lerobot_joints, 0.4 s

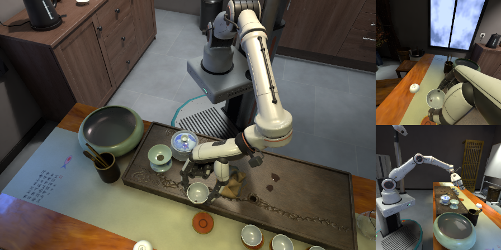R joints -69 43 64 -75 91 117, 504 617 905, 39 30 -87, 62 -79 0, 35, tips 21 28 177, 21 105 178, 9 64 89, -15 60 80, -31 60 72. Torso joints 385. Camera 686 895 1623, -29 -56 -78, -89 45 1
{"j1.pos": -68.7, "j2.pos": 43.5, "j3.pos": 63.5, "j4.pos": -75.0, "j5.pos": 91.0, "j6.pos": 117.2, "grip.pos": 26, "thumb_x.pos": 21.5, "thumb_y.pos": 28.0, "thumb_z.pos": 176.6, "index_x.pos": 21.0, "index_y.pos": 104.8, "index_z.pos": 177.7, "middle_x.pos": 9.3, "middle_y.pos": 64.1, "middle_z.pos": 89.1, "ring_x.pos": -14.6, "ring_y.pos": 60.2, "ring_z.pos": 79.9, "little_x.pos": -31.5, "little_y.pos": 59.9, "little_z.pos": 72.4, "t1.pos": 384.7}

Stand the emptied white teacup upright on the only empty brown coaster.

{"j1.pos": -70.7, "j2.pos": 54.7, "j3.pos": 55.7, "j4.pos": -75.7, "j5.pos": 91.9, "j6.pos": 123.9, "grip.pos": 15, "thumb_x.pos": 22.0, "thumb_y.pos": 38.9, "thumb_z.pos": 174.9, "index_x.pos": 22.1, "index_y.pos": 94.4, "index_z.pos": 176.0, "middle_x.pos": 9.3, "middle_y.pos": 64.1, "middle_z.pos": 89.0, "ring_x.pos": -14.9, "ring_y.pos": 60.6, "ring_z.pos": 79.8, "little_x.pos": -30.9, "little_y.pos": 59.8, "little_z.pos": 72.3, "t1.pos": 384.7}
